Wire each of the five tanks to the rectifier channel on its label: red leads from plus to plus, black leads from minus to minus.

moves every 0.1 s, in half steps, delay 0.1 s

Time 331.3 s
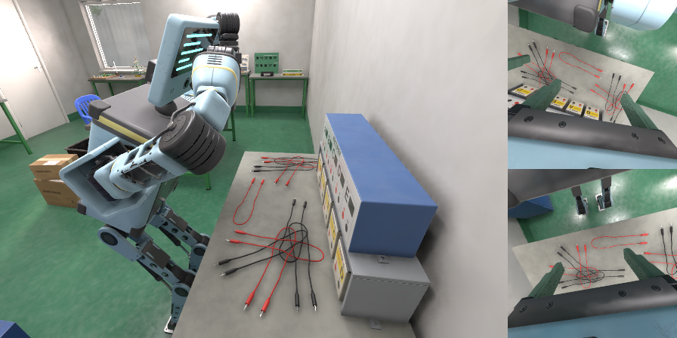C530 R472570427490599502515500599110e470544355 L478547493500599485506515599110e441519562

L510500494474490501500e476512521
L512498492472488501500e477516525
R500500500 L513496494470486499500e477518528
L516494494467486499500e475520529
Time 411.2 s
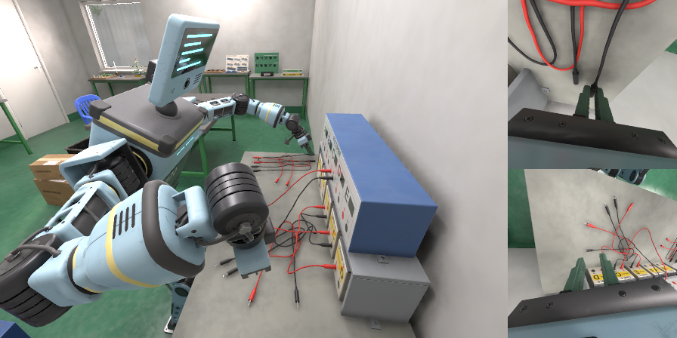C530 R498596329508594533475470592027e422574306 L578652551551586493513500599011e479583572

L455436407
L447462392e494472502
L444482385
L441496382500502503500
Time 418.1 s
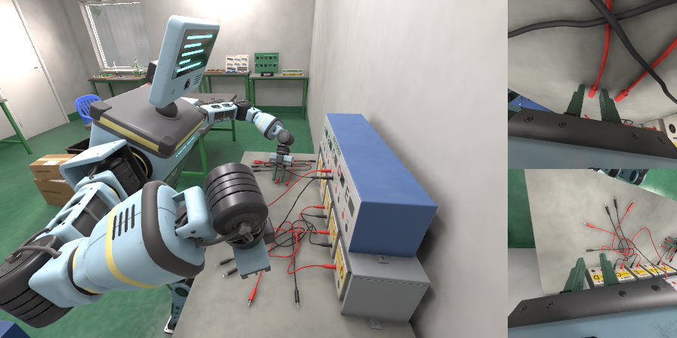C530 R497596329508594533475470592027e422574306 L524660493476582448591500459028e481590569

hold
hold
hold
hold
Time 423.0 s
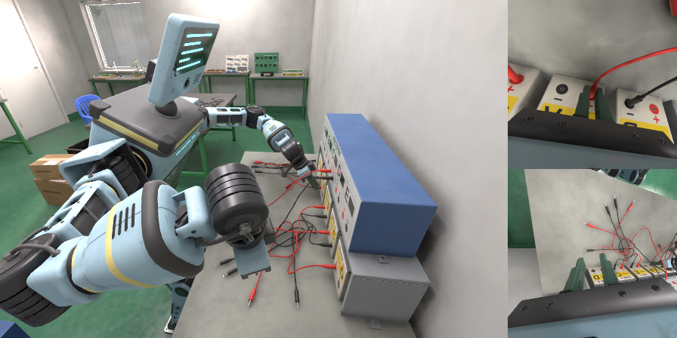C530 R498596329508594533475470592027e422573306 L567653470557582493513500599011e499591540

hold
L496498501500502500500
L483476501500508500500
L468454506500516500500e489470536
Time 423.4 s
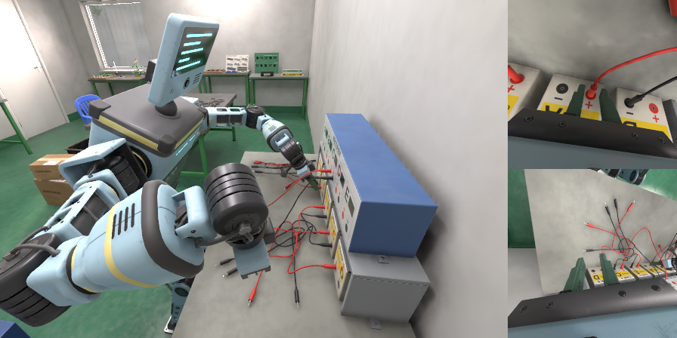C530 R498596329508594533475470592027e422573306 L567652470558581492514500599028e499591540

L450448519500536500500e472464569
L439456534501556502500e455468591
L444472542501566502500e448480590
L453492543503568500500e447484580
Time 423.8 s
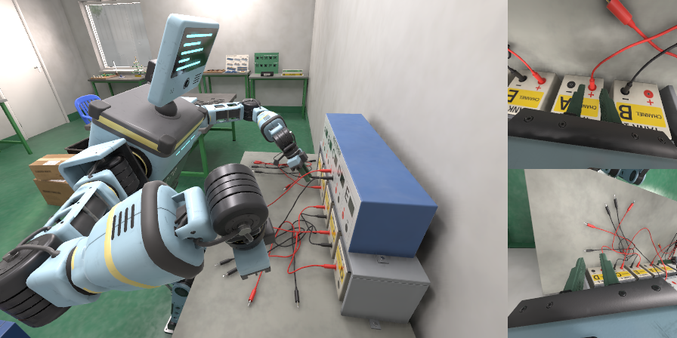C530 R497596329508594533475470592027e422573306 L557642474553582478539499592028e493584554

L457502542503566500500e454486560
L460502539501562502500e459494548
L460500539500558500500e463502540
L460502539500558500500
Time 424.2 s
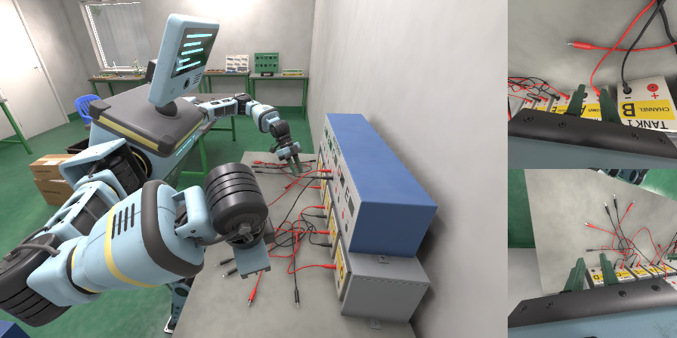C530 R497596329508594533475470592027e422573306 L547641483535583456578499562028e482582568

L460502542503560500500e474504525
L457502545503564500500e477502522
L454500547503568500500e483504514
L450502553503572500500
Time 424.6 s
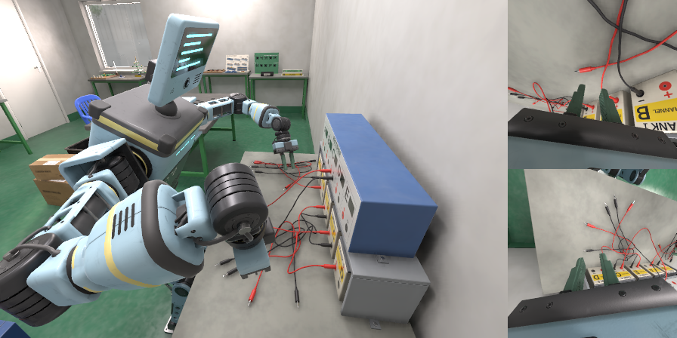C530 R497596329508594533475470592027e422574306 L538642492512583446598500521028e476583574

L450502556503572497500
L449506557503574497500
L450502558502574499500
L451502560503574500500e502496499
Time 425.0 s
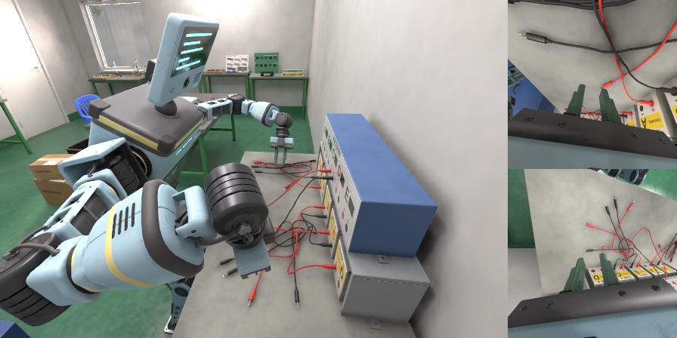C530 R498596329508594533475470592027e422573306 L526642504482584449594499467028e473585576

L450502561504574499500e500492500
L453502562503574497500e498496501
L454504563503574497500e497498503
L455504565503572497500e494496505
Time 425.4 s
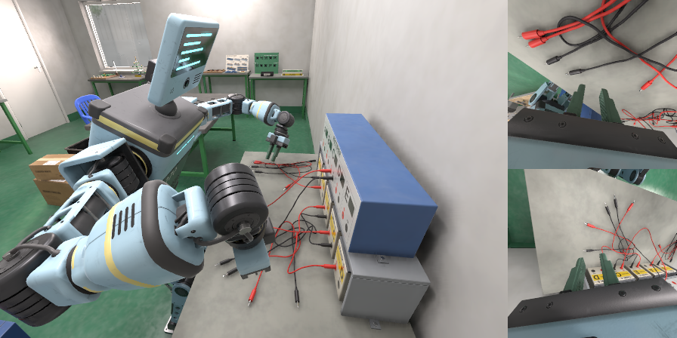C530 R497596329508594533475470592027e422573306 L515642518458585467562500422028e473584576

L455502565503572497500e491496508
L458504565503574497500e483496511
Re500500500 L460506563502572499500e482498513
L469516553502560499500
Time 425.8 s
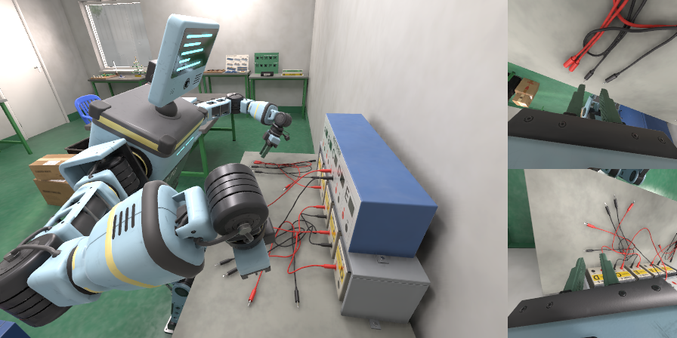C530 R497596329508594533475470592027e422573306 L505642532449586495511500401028e471584578

L477530538502546499500
L488526520499528498500
L495520510500512500500
L500512503
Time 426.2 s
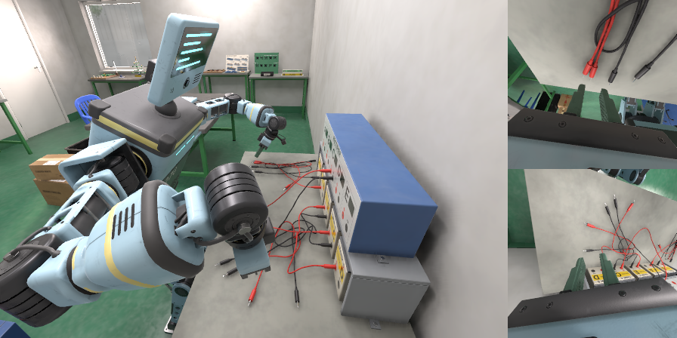C530 R497596329508594533475470592027e422574306 L500647541450586513475500403028e467585581

L502506499
hold
hold
hold
L477510507501500504490
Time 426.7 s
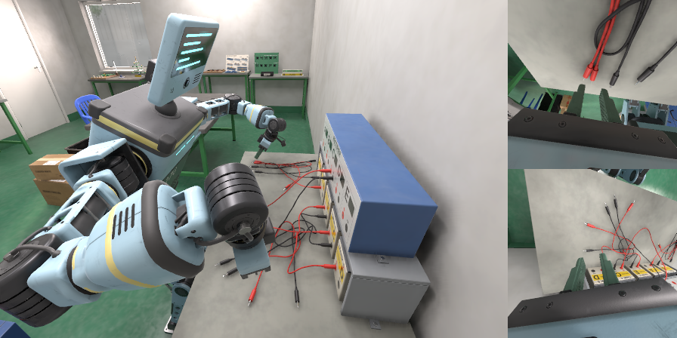C530 R497596329508594533475470592027e422574306 L500649541450586514474501403028e468585580

L454522513501500507500
L446534514502500509500
L458540512502500509500
L487534503
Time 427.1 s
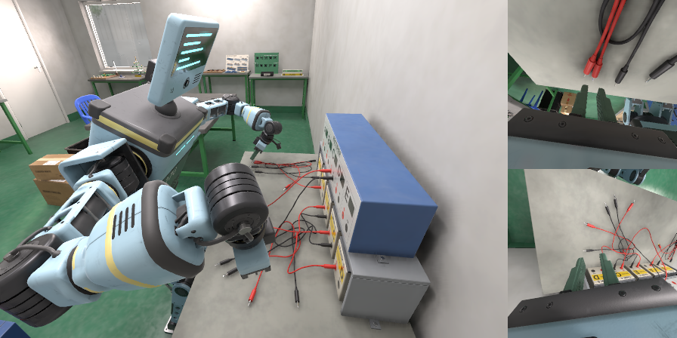C530 R498596329508594533475470592027e422574306 L493652543447584514474500403018e464587583

L516522494
L533510490
L539504490e530500480
L535506491e530496480
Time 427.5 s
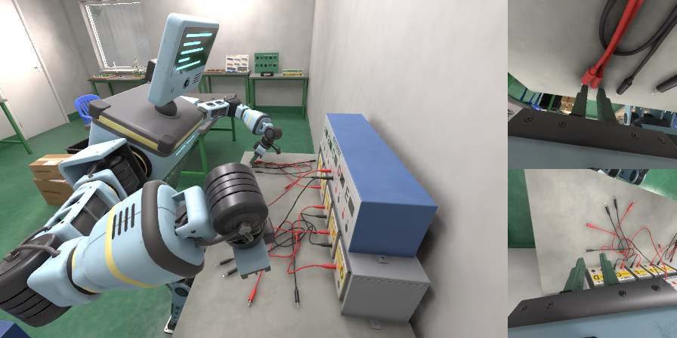C530 R497596329508594533475470592027e422574306 L493658543445582515474500403018e467589581

L528508492
L517510496
L509510498499500498482
L504510499
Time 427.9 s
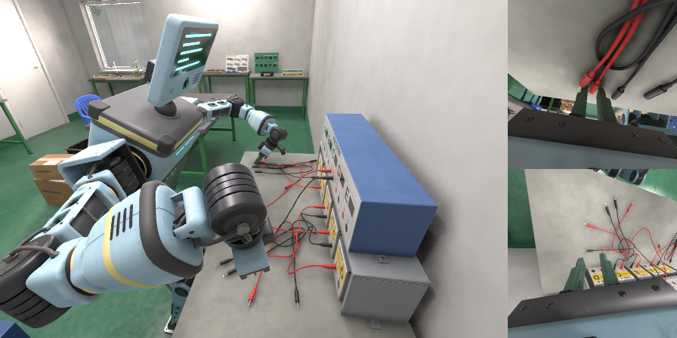C530 R497596329508594533475470592027e422574306 L499659542444582516474501403018e472588577

hold
hold
hold
hold
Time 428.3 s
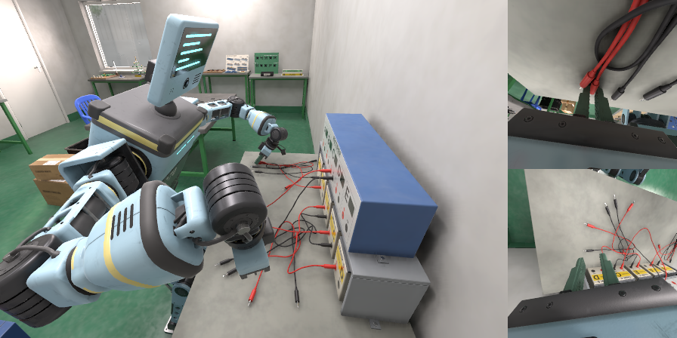C530 R497596329508594533475470592027e422574306 L499659542444582516474501403011e472588577

L505480496497492500500
L508452494497480500500
L514438483500460500500
L523440472498440501500
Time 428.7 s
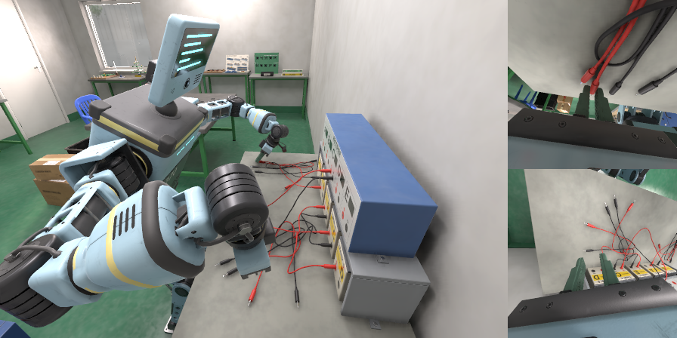C530 R498596329508594533475470592027e422574306 L500655541444582512479500402011e471587578

L532456467498430501500
L537470466498428501500e495490504
L538478465498428501500e494490505
L541480465498428501500
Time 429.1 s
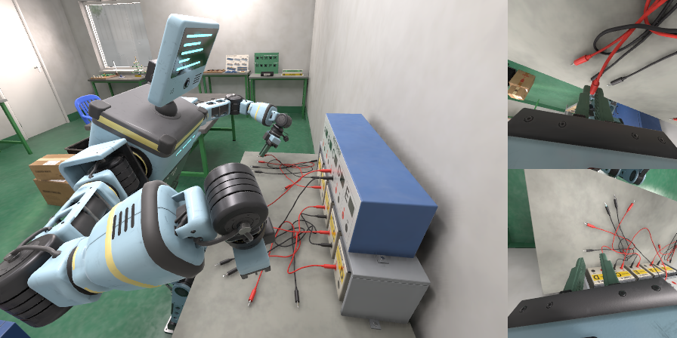C530 R498596329508594533475470592027e422574306 L507644534445582482531500405011e469585579

L541484465498428501500
L542488466498426501500
L544492468498426501500
L545494469498428501500
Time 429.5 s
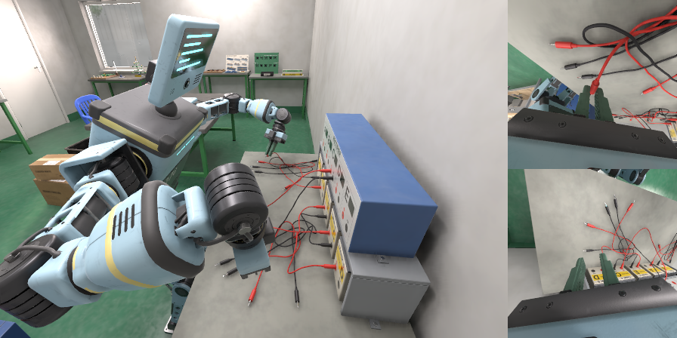C530 R497596329508594533475470592027e422574306 L516640526463581455577500436011e466585582

L545498469498428501500e479496513
L546498471498428501500e479490513
L545498472498428501500
L545502475500428500500
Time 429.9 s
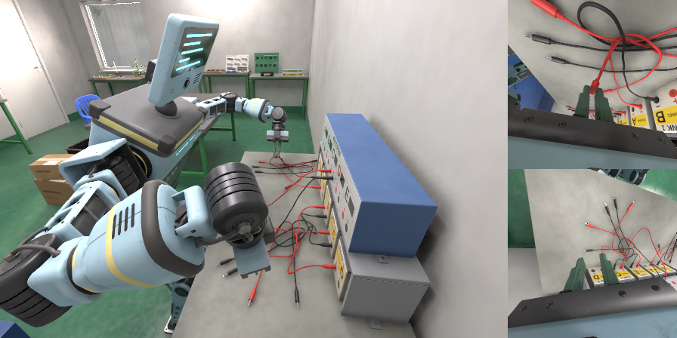C530 R498596329508594533475470592027e422574306 L526640519492581442599500486011e462584584

L546504477500428500500
L543506479498430501500
L540508479498434501500
L537510482498438501500
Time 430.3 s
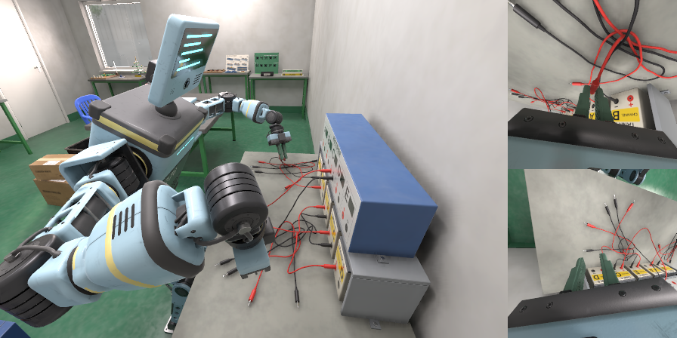C530 R497596329508594533475470592027e422574306 L536641514523581446592500540011e459584585

L534514484500442503500
L534516487500444503500
L534518487498442501500
L537520484498440501500e539520475
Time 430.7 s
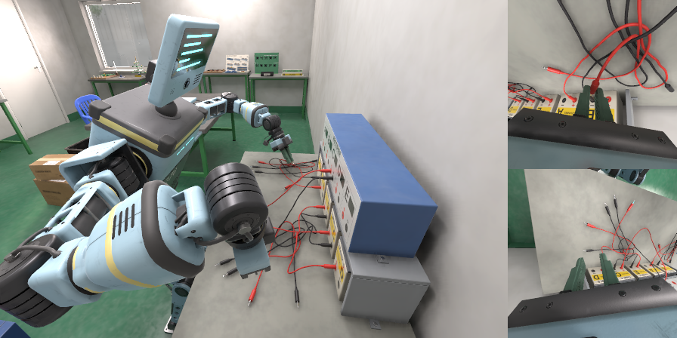C530 R497596329508594533475470592027e422574306 L544644511543582462565501576011e464584583

L541524483498436501500e551530461
L552532484498442501500
L564540482500456500500
L558534485500474500500
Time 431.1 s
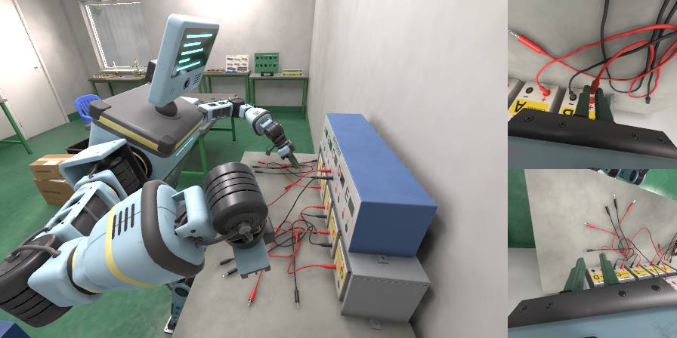C530 R497596329508594533475470592027e422574306 L553649507556581484526501597011e475589575

L540514492500488500500
L521502497
L510498499
hold
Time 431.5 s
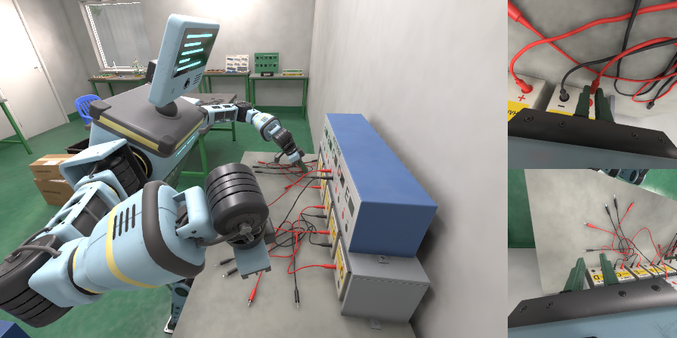C530 R498596329508594533475470592027e422574306 L563653505557582491514501599011e482592567

hold
L500500500
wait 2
L517498499501500502500
L533494495
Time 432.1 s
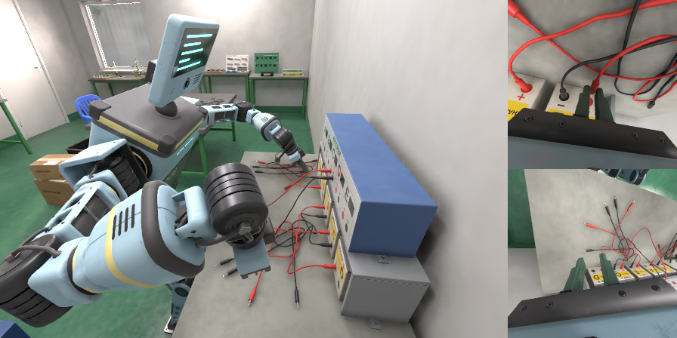C530 R497596329508594533475470592027e422574306 L563653505557581491514501599011e483592567

L535494494501500502500
L529498497
L523500496
L520500496
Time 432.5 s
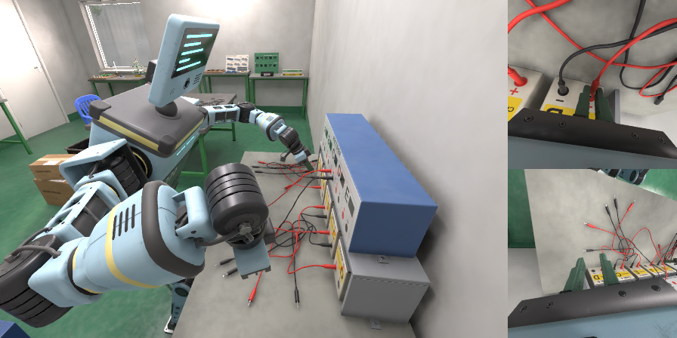C530 R498596329508594533475470592027e422574306 L569652504556582492514500599011e486592562

L521500497
L523500496
L516500497
Le505494493
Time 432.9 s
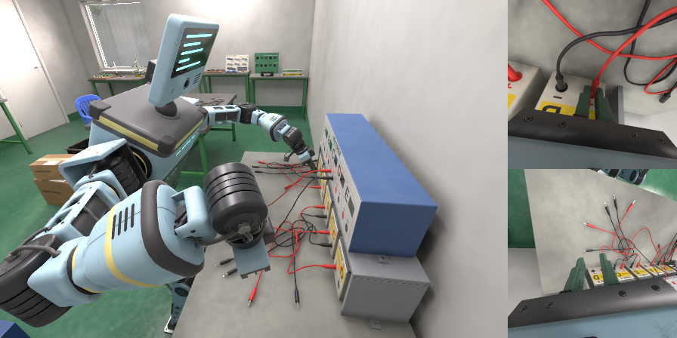C530 R497596329508594533475470592027e422574306 L574653504555583492514500599011e488592560

hold
hold
L506500498
L502500499
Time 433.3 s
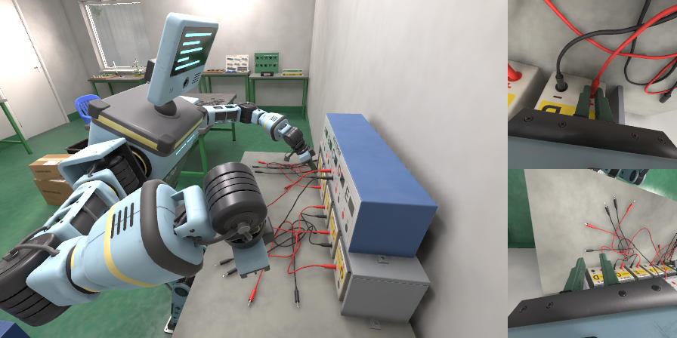C530 R497596329508594533475470592027e422574306 L574652504555583493514500599011e489591559

L502500499499502498500
L502500499499502498510
L502500499499500498509
hold
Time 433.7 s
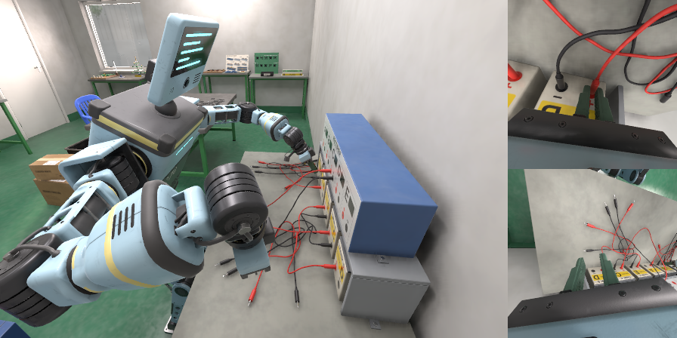C530 R497596329508594533475470592027e422574306 L574652504556583492514500599011e488591560

hold
hold
hold
L497500500
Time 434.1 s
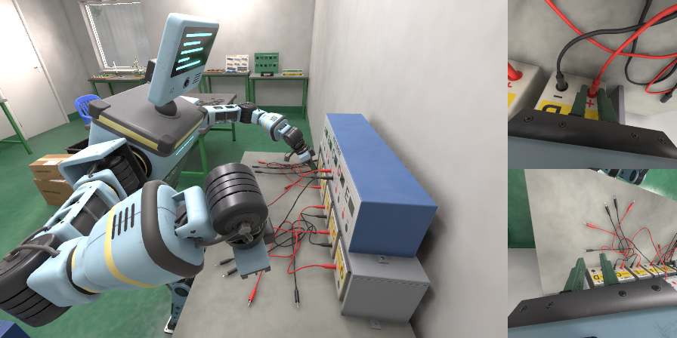C530 R497596329508594533475470592027e422574306 L574652503556583492514500599020e488591560

L488504502
L480508501501500502500
L486508502
hold
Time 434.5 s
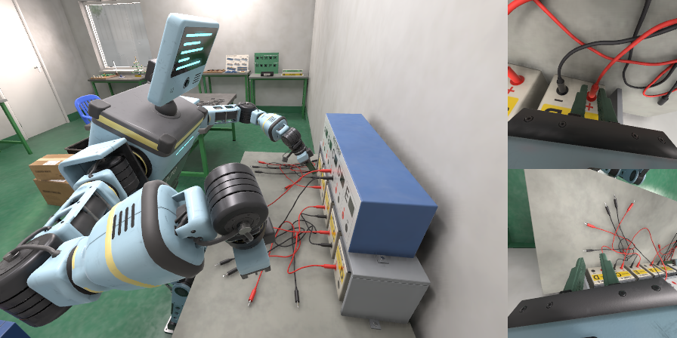C530 R497596329508594533475470592027e422574306 L571653503556583492514500599020e487592561

hold
L500500500500500500481
hold
hold
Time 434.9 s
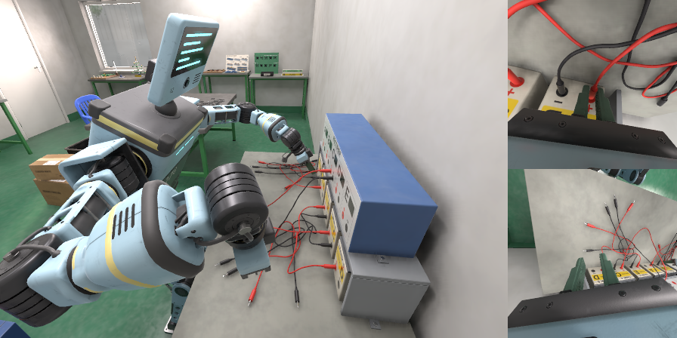C530 R498596329508594533475470592027e422574306 L571654504555583492514500599013e487592561

hold
hold
L499498498500500503500
L499498498500502506500
L499498498500502506500
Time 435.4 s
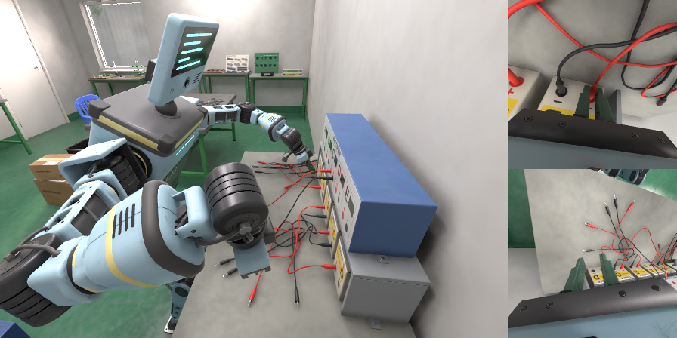C530 R498596329508594533475470592027e422574306 L571654504554584492514500599010e487592561

L500498497501500504500
L506498498501500504500
L513498497
L522498495
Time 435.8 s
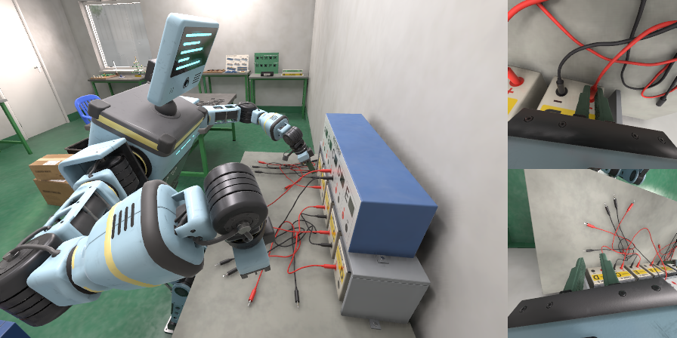C530 R497596329508594533475470592027e422574306 L571653504551586493514500599010e488591560

L530498495
L530498495
hold
L520498496499500496500
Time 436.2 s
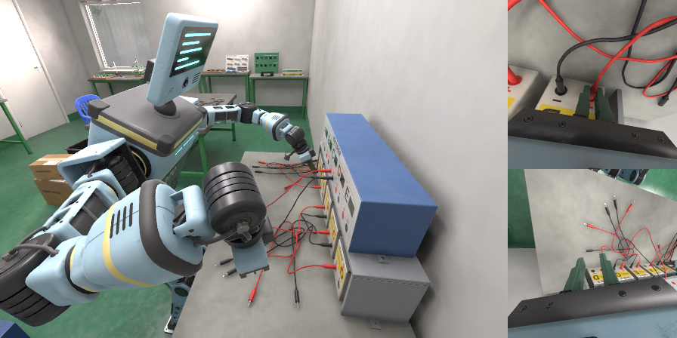C530 R497596329508594533475470592027e422574306 L573653504549587493514500599011e489591558

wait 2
L513498497
L506498498
L500498497
L500498497497502497518
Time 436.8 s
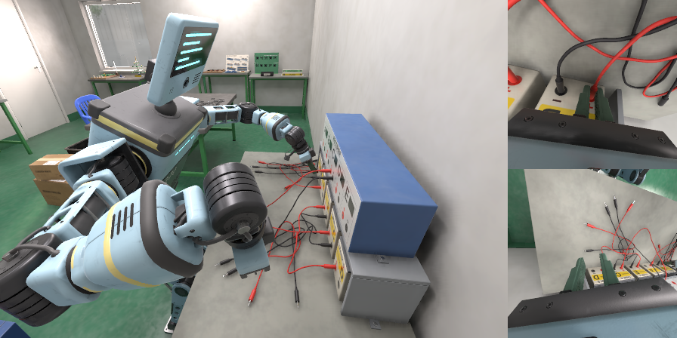C530 R497596329508594533475470592027e422574306 L573654504550586493514500599011e489591558

L500496497499502498500
hold
hold
L498498501
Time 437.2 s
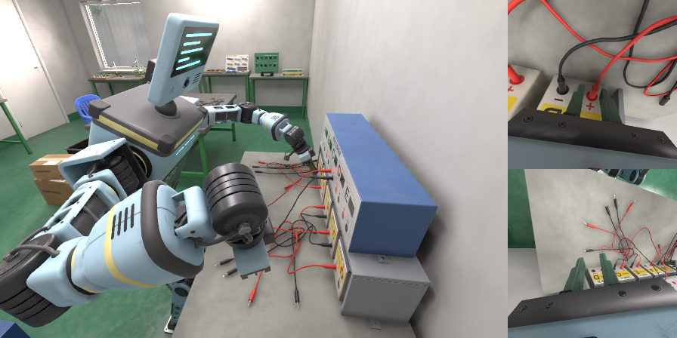C530 R497596329508594533475470592027e422574306 L573653503551586492514500599029e489591559

L484476503500506500500
L467454502502516499500e479472534
L455446491500538497500
L449454480500558500500
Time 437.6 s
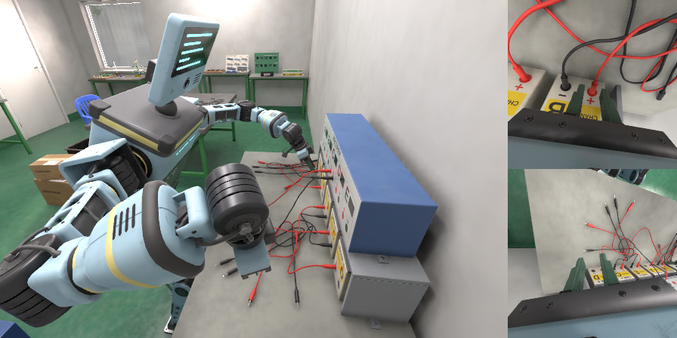C530 R498596329508594533475470592027e422574306 L569648504551586490520500598029e487589563

L455472472500568500500
L461494467500572500500
L466502466500574500500
L467502468502574499500e503506495
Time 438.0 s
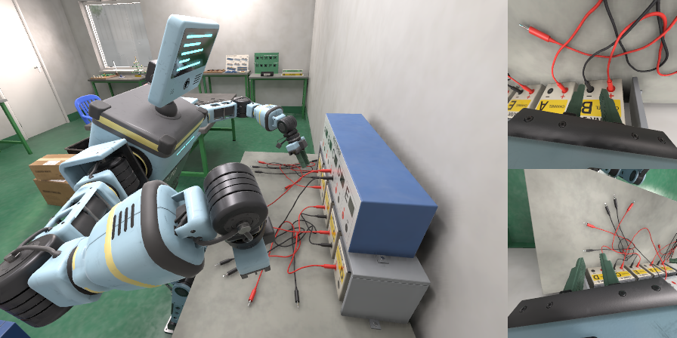C530 R497596329508594533475470592027e422574306 L559642498539586467564500577029e481587569

L466502469500574497500e509504489
L464502470499572498500
L463502472500572500500
L464500473502574499500
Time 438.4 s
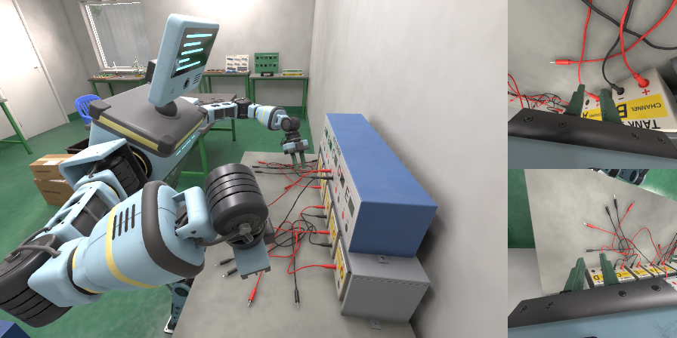C530 R497597329508594533475470592027e422574306 L551642491516586451595500531029e483589567

L464504473502574499500
L465502475500574497500e529504460
L464502476500574497500e530500456
L463506479500570500500e531502453
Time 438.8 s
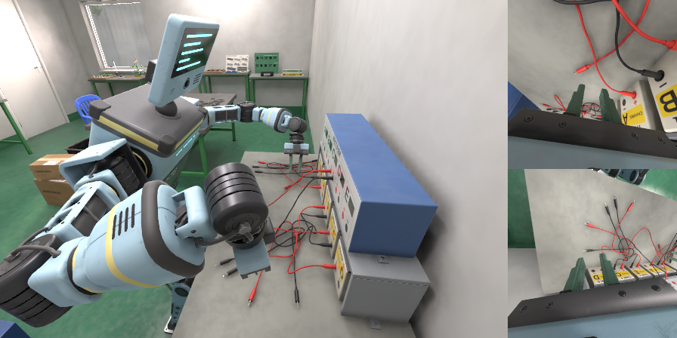C530 R498596329508594533475470592027e422574306 L543642485487586450597500476029e489591559

L469518482500562500500
L478524487502550499500
L486526493502530499500
L493524498500514500500
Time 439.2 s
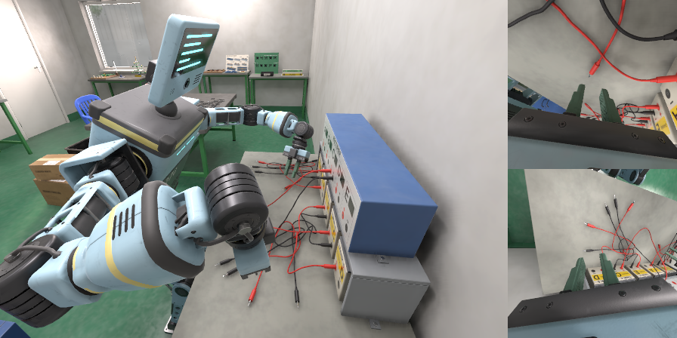C530 R498596329508594533475470592027e422574306 L537646481466586461575500434029e494593550

L500516500
hold
L500502500
hold
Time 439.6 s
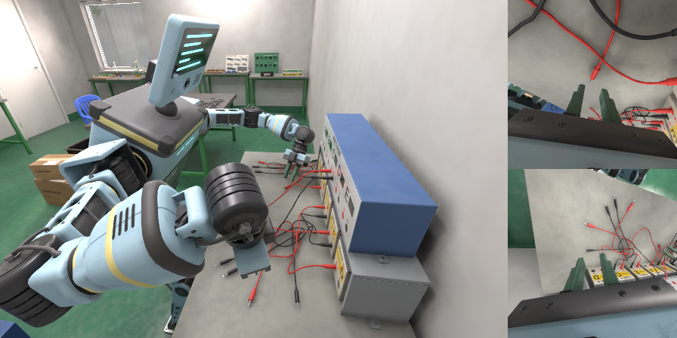C530 R498596329508594533475470592027e422574306 L536649481463585463571500429029e495594548

hold
hold
L501522502
L501544502499498498500
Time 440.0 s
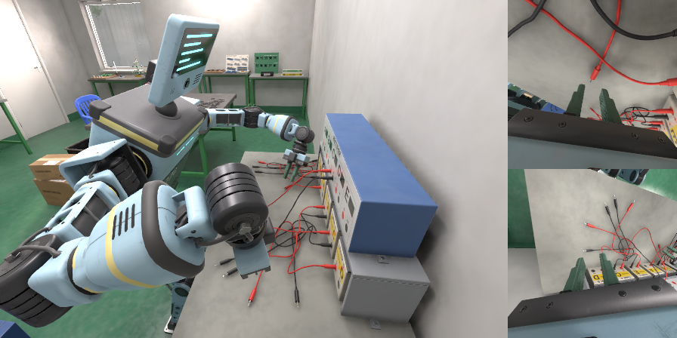C530 R497596329508594533475470592027e422574306 L536650481464586463571500430029e495594548

L500550500
L503542500
L502524499
hold
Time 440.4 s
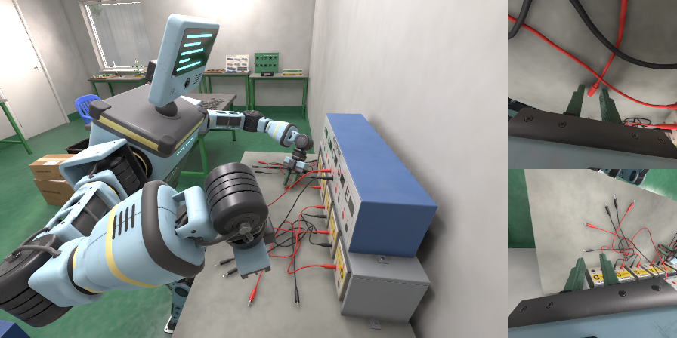C530 R497596329508594533475470592027e422574306 L536660481464585463572499430029e494599547

hold
L500502500502500499472
hold
hold
